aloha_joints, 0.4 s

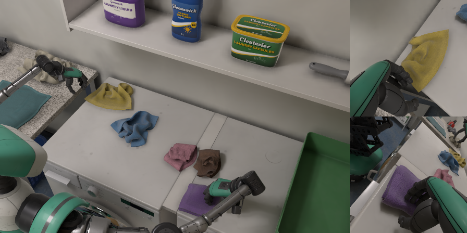R joints 76 70 -39 47 102 -115 -107, 451 -565 889, 0 0 -100, 2 100 0, 35, tips 15 21 125, 21 71 125, 4 72 125, -13 72 122, -28 74 110. L joints 94 41 -61 70 75 -71 0, 700 226 942, 0 0 -100, -90 43 0, 34, tips 15 -22 124, 21 -71 126, 4 -72 125, -13 -72 122, -28 -74 109. Torso joints 161. Base. Camera -224 -719 2066, 62 30 -72, 44 -90 0
[1.636, 0.710, -1.073, 1.220, 1.312, -1.233, -0.005, 0.36, 0.015, -0.022, 0.124, 0.021, -0.071, 0.126, 0.004, -0.072, 0.125, -0.013, -0.072, 0.122, -0.028, -0.074, 0.109, 1.323, 1.215, -0.689, 0.821, 1.786, -2.010, -1.862, 0.37, 0.015, 0.021, 0.125, 0.021, 0.071, 0.125, 0.004, 0.072, 0.125, -0.013, 0.072, 0.122, -0.028, 0.074, 0.110, 0.161, 0.000, 0.000, 0.000]

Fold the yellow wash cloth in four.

[1.636, 0.710, -1.073, 1.220, 1.312, -1.233, -0.005, 0.36, 0.015, -0.023, 0.124, 0.021, -0.071, 0.126, 0.004, -0.072, 0.125, -0.013, -0.072, 0.122, -0.028, -0.074, 0.109, 1.439, 1.268, -0.795, 0.877, 1.875, -1.990, -1.717, 0.36, 0.015, 0.021, 0.125, 0.021, 0.072, 0.125, 0.004, 0.072, 0.125, -0.013, 0.072, 0.122, -0.028, 0.074, 0.110, 0.161, 0.000, 0.000, 0.000]
